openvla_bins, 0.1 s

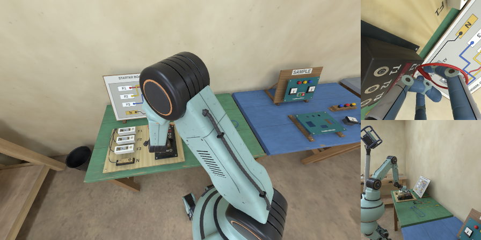R -140 43 761, -17 -25 95, -17 -95 -27, 25, tips 0 28 100, 15 6 143, -15 8 143. Base. Head -20 53. Camera 718, 0 -60 -80

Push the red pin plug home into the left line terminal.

128 128 128 128 128 128 55 128 128 128 127 128 129 130 128 129 128 128 128 128 128
